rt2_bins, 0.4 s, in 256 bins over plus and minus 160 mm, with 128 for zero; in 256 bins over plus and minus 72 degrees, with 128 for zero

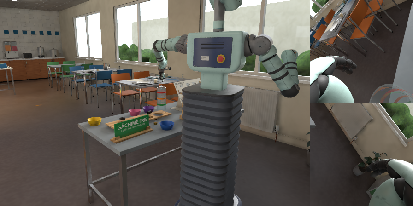R 411 -340 371, 0 1 -100, 100 0 0, 81, tips 13 -23 96, 18 102 96, 3 102 98. L 437 687 285, -1 0 -100, -77 -64 0, 81, tips 13 23 97, 18 -102 96, 3 -102 98. Base. Camera -1375 -499 621, 79 56 -25, 57 -82 -1

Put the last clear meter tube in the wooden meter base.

0 126 128 129 128 128 128 0 128 128 128 128 128 128 128 128 128 125 128 125 128 128 137 0 128 128 128 128 128 128 128 128 128 128 128 128
